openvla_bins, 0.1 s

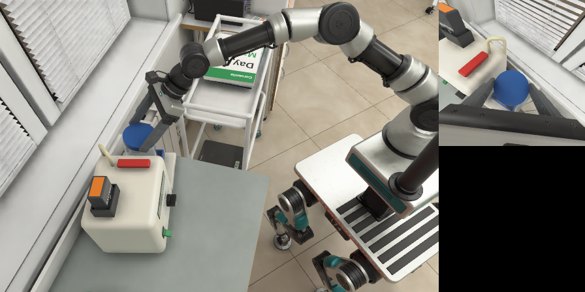R -228 -33 940, -60 66 44, -41 -73 54, 95. Camera 1808, -1 -59 -81

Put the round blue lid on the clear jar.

127 129 129 128 128 128 168
